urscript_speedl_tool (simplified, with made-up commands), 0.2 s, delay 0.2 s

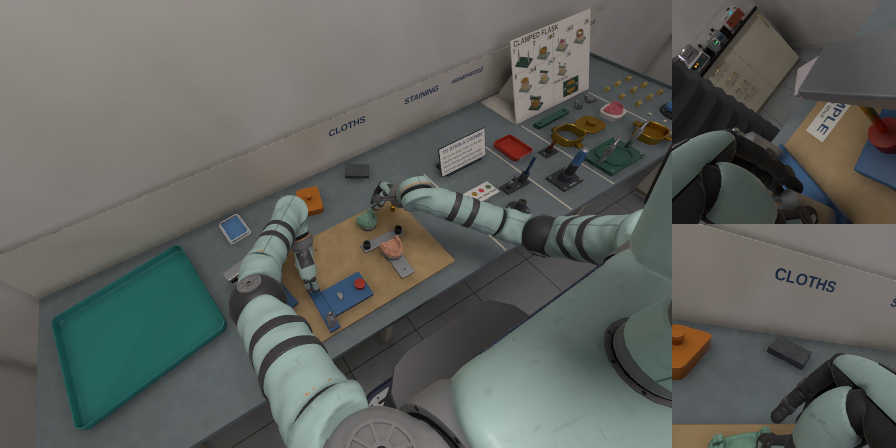R 55 722 596, -47 88 1, 1 0 100, 5, tips 13 27 104, 13 52 105, 6 37 62. L -127 754 366, 1 100 1, -38 0 92, 13, tips 18 -26 104, 20 -50 105, 4 -52 105. Base. Camera 827, -6 80 59, 100 8 0

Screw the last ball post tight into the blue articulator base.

right: speedl(in_tool([0.000, 0.000, 0.000, 0.00, 0.00, 0.00]), a=5)
right: rq_move(240)
right: set_thumb([0.000, 0.000, 0.000])
right: set_index([0.000, 0.000, 0.000])
right: set_middle([0.000, 0.000, 0.000])
left: speedl(in_tool([-0.005, -0.001, -0.001, 0.01, -0.02, 0.42]), a=5)
left: rq_move(205)
left: set_thumb([0.008, 0.013, 0.000])
left: set_index([-0.001, -0.013, 0.000])
left: set_middle([0.001, -0.010, 0.000])
set_base([0.000, 0.000, 0.00])
